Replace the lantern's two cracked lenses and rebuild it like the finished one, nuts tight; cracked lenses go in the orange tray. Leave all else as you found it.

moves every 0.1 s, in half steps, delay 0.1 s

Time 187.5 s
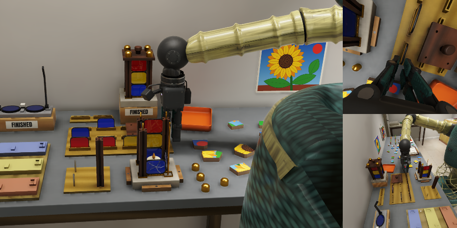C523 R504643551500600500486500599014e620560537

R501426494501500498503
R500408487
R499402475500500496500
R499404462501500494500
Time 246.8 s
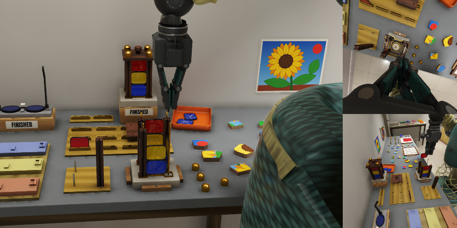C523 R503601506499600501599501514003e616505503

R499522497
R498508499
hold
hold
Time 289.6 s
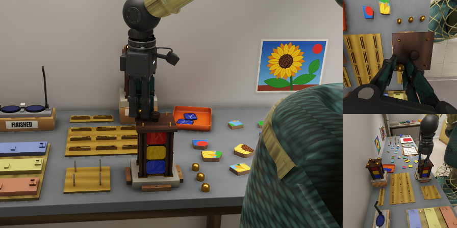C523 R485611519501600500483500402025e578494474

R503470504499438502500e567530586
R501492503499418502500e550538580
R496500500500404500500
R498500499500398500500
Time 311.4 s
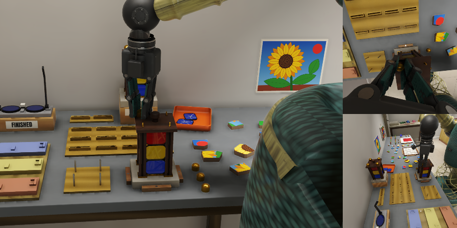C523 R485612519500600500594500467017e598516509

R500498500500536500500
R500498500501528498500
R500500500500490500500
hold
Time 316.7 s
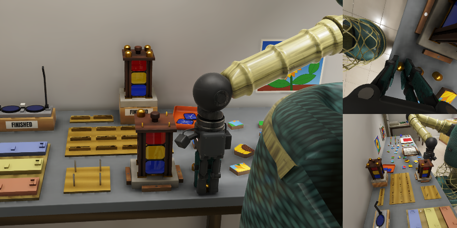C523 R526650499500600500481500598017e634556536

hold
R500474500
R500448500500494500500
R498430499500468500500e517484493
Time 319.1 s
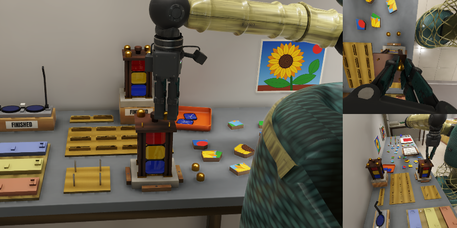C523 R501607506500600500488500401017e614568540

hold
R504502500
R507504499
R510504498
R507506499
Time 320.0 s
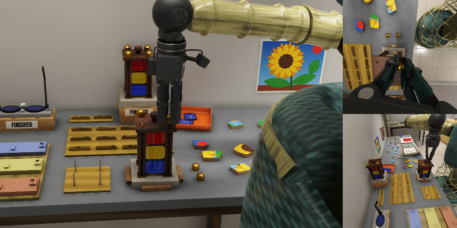C523 R502609506500600500488500401017e616570540

R500510500
R500508500
R500508500
R498506499
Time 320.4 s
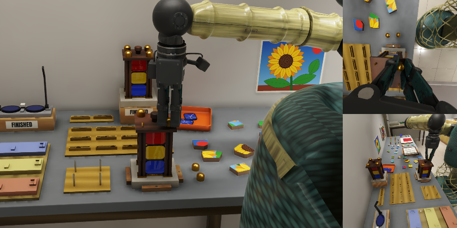C523 R503611506500600500488500401017e616571540

hold
hold
hold
R498504499500544500500
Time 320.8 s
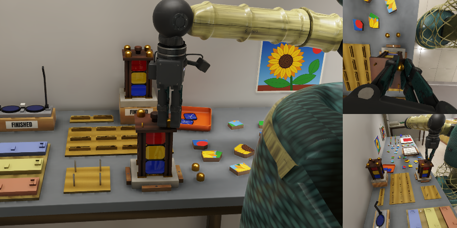C523 R503611506500600500488500401017e616571540

R498504499500588500500
R498504499500604500500e508470493
R498504499500606500500
R498504499500606500500
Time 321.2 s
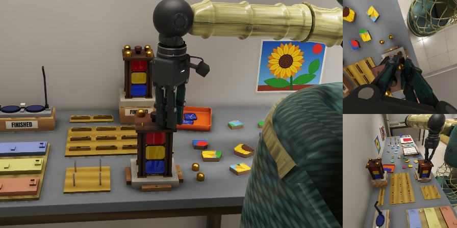C523 R503611506500600500441500419017e617566539

R498504499500606500500
R498504499498604499500e501468489
R498504499498604499500
R498504499500604500500
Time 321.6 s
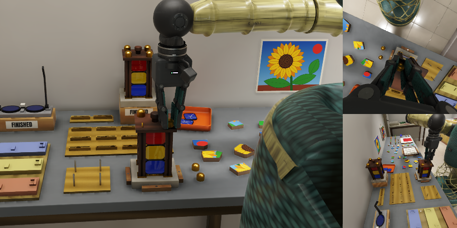C523 R503611506500600500401500485017e619558537

R498504499501606498500
R498504499501606498500
R498504499500604500500e500460482
R498504499500606500500
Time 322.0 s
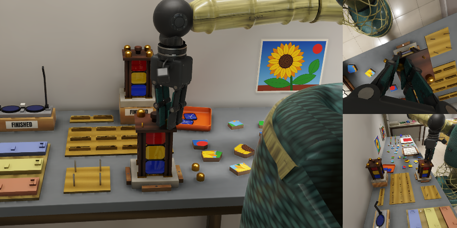C523 R503611506500600500420500559017e619548533

R498504499500606500500
R498504499501608498500
R498504499499610497500
R498504499500612500500
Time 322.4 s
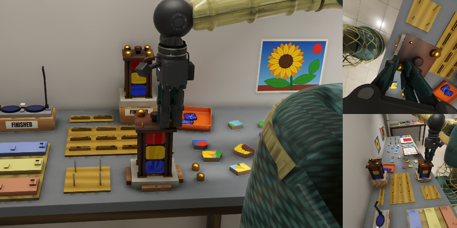C523 R503611506500600500486500599017e619537528

R498504499500610500500
R498504499501610498500
R498504499501610498500
R498504499501610498500e485444457
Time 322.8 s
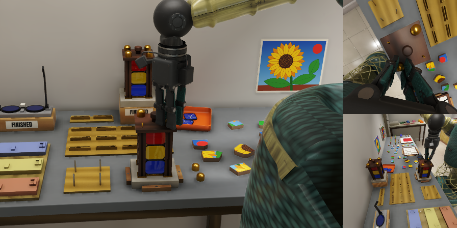C523 R502611506500600500564500577017e618525520

R498504499501610498500
R498504499501610498500
R498504499501610498500
R498504499501610498500
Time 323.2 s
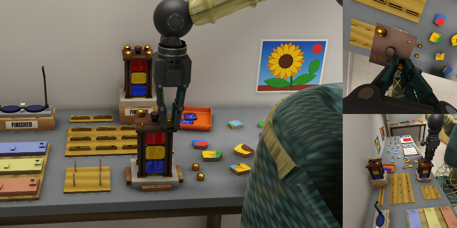C523 R502611506500600500600500505017e615513510

R498502499501608498500
R500502500501608498500
R500502500501608498500
R500502500501590498500
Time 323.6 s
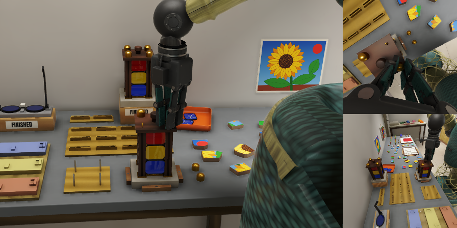C523 R502611506499600500571500430017e609500496

R500502500501546498500
R500502500501512498510
R500502500501500498508
hold
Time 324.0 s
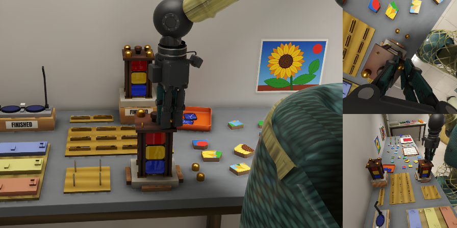C523 R502612505500600500537500407019e605494487

hold
R498500499500500500500
hold
R500500500
hold
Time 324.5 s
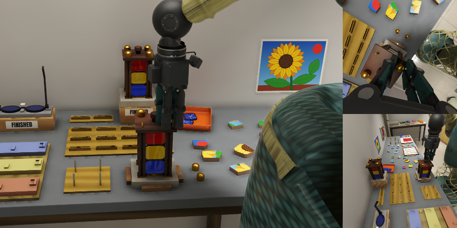C523 R502612505500600500537500407025e604494487

hold
R501478503500484500500
R501460503500464500500
R501470503500434500500
R500492500500410500500
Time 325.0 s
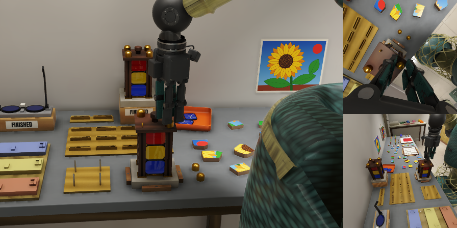C523 R502607506500600500549500413025e608495489

R500502500500398500500
R500502500500396500500
R499500497499396502500
R498502499498398499500
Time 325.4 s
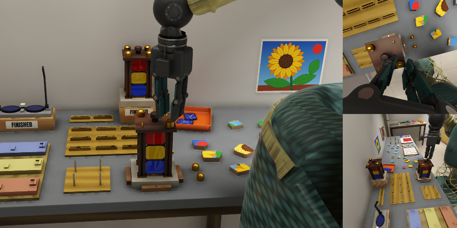C523 R503606506500600501595500468025e614505503

R500502500498398499500
R498500499500398500500
R500500500500398500500
R501500498500396500500
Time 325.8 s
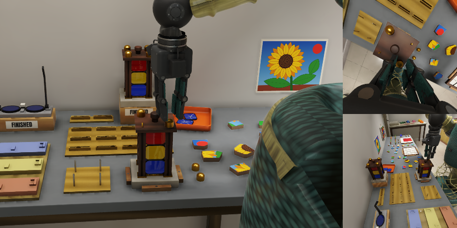C523 R502606506500600500590500543025e618518515

R499502497499396502500
R498500499499396502500
R500500500500398500500
R498500499500398500500
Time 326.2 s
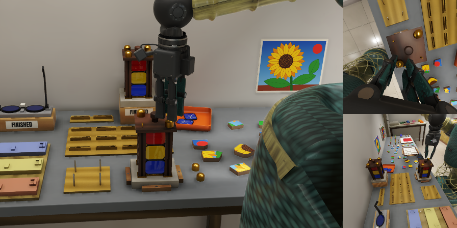C523 R503606506499600500533500594025e620531524

R499502497500396500500
R501502498500396500500
R500500500500396500500
R498500499500396500500
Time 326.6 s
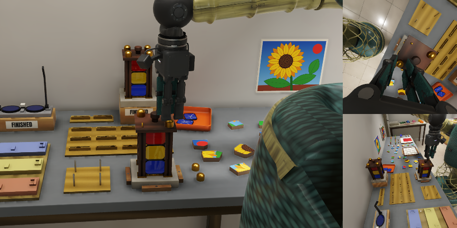C523 R503606506500600500458500591025e620541530

R498500499500398500500
R498500499500398500500e492550521
R499500497500398500500
R500502500500396500500
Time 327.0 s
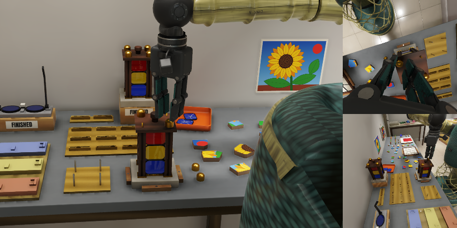C523 R503606506500600500406500535025e619552535

R500500500500396500500
R498500499500398500500
R499500497500396500500e491544513
R500500500500396500500
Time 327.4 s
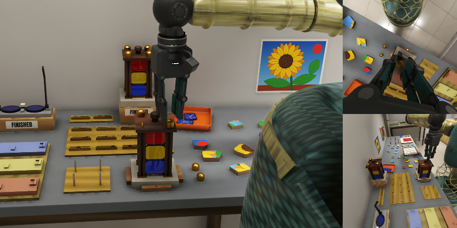C523 R502606506500600500409500459025e618561538

R500500500500396500500
R500504500500402500500
R498516499502424501500
R501528498500452500500
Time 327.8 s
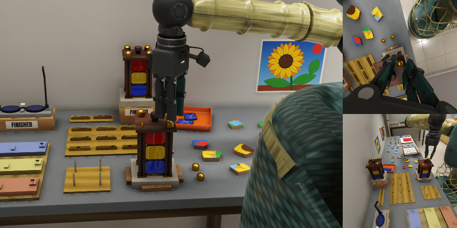C523 R503606506500600500463500407025e616569540

R501526498500476500500
R500514500e496518503
R500506500e499512502
hold
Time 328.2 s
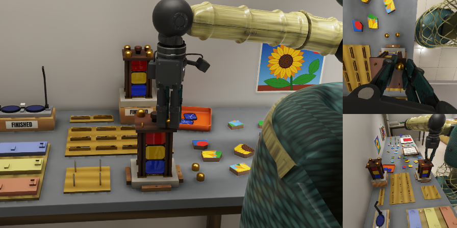C523 R503611506500600500486500401025e615574541

R500500500500500500500
hold
R498500499500500500484
hold
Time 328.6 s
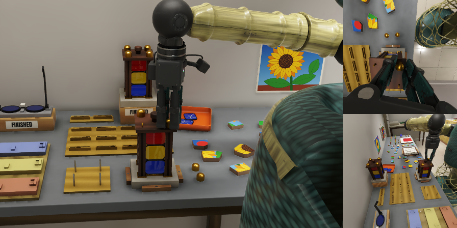C523 R503612506500600500486500401025e615575541

hold
hold
R499498497500508500500
R499498497500544500500
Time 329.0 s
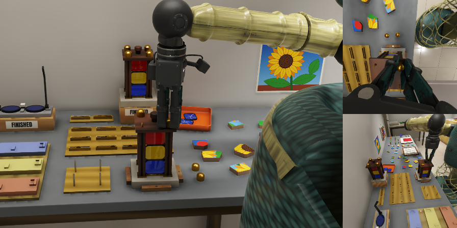C523 R503612506500600500485500401017e615575541

R499498497500582500500
R499498497500600500500
R499498497500604500500e505470494
R499498497498604499500
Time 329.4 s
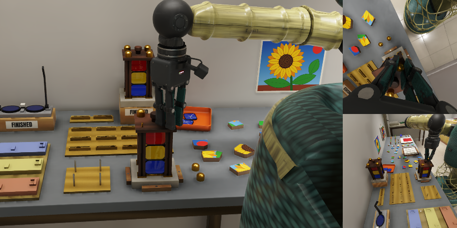C523 R503612506500600500432500427017e617569540

R499498497498604499500
R499498497500604500500
R499498497500604500500
R497498496500604500500e502462487
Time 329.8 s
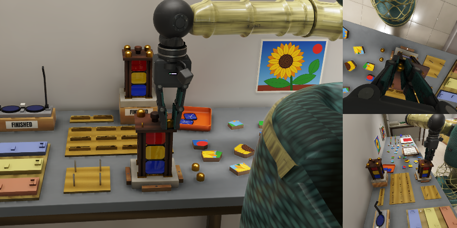C523 R503612506500600500400500496017e618561538

R497498496499604497500
R497498496498604499500
R497498496500606500500
R499498497500606500500e501454480
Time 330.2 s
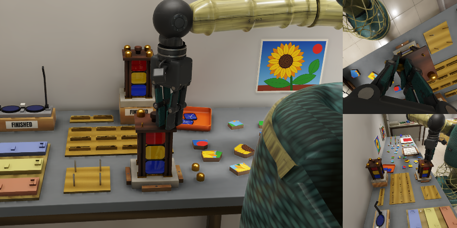C523 R503612506500600500427500568017e619553535

R499498497500606500500
R499498497500608500500
R497498496499608497500
R497498496499608497500e494452475
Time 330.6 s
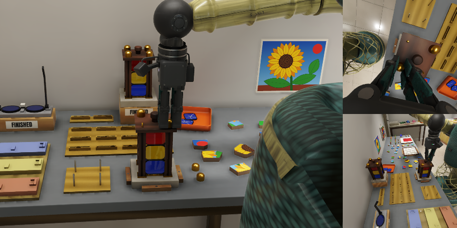C523 R503612506499600500499500600017e620542530

R497498496500610500500
R499498497500610500500
R499498497501608498500
R499498497501608498500
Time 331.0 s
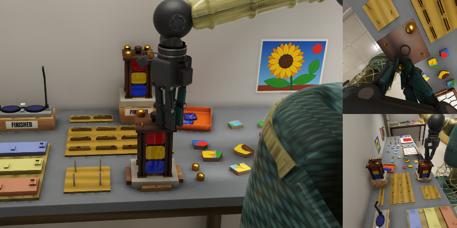C523 R503612506500600500572500569017e619531524

R499498497501610498500
R499498497501608498500
R499498497501608498500
R499498497501608498500e481444448
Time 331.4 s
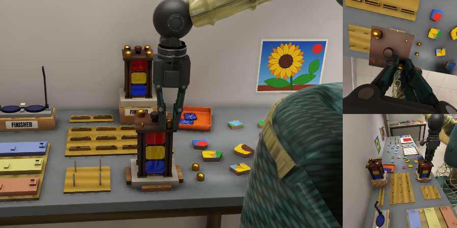C523 R502612506500600500600500494017e616518515

R499498497501610498500
R499498497500608500500
R499498497501610498500
R498498499501588498500
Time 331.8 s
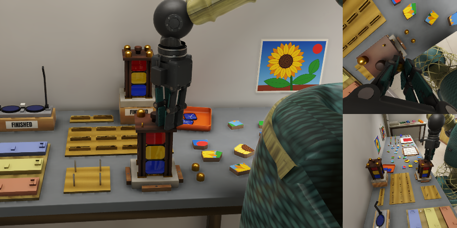C523 R502612506499600500564500423017e612505503

R498498499501546498500
R498498499500512500510
R498498499500500500508
hold
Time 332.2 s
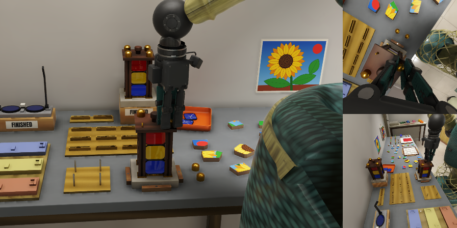C523 R502612505500600500537500407020e608499495

hold
hold
hold
R504480502500484500500
R504464504500464500500
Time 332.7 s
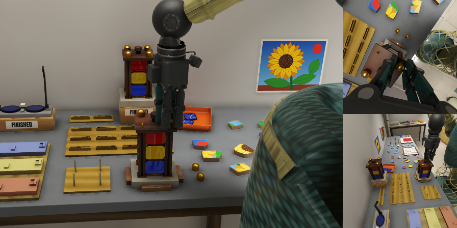C523 R502612505500600500538500407025e608499495

R504472504500434500500
R502492501500410500500
R497500501500400500500
R498502499500396500500
